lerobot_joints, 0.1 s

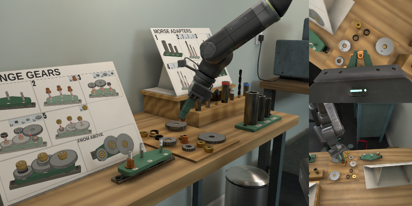R joints 6 26 101 15 26 154, 549 -86 83, 47 7 -88, 15 -99 1, 18. Torso joints 390. Camera 374 917 365, 25 -94 -23, -97 -26 0
{"j1.pos": 5.6, "j2.pos": 26.1, "j3.pos": 101.1, "j4.pos": 14.7, "j5.pos": 25.8, "j6.pos": 153.7, "grip.pos": 17, "t1.pos": 390.5}

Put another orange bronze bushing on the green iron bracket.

{"j1.pos": 0.3, "j2.pos": 25.9, "j3.pos": 99.4, "j4.pos": 15.8, "j5.pos": 27.5, "j6.pos": 152.6, "grip.pos": 7, "t1.pos": 390.5}
